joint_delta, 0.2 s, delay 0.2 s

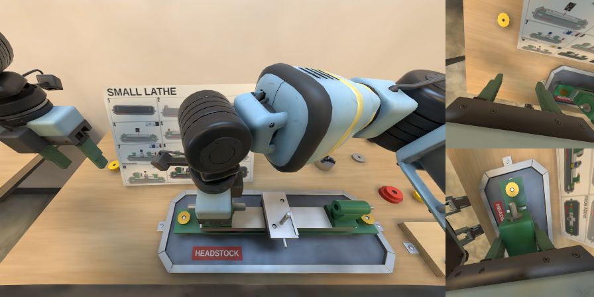R joints 125 11 -84 119 100 -92 18, 327 14 125, 0 1 -100, 100 0 0, 52. L joints 139 65 -90 123 108 -101 -120, 397 298 192, 1 0 -100, 1 -100 0, 69. Torso joints 397. Base. Head 0 46. Camera 198 0 441, 69 0 -72, 0 -100 0

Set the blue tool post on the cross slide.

R501500501499501499500513
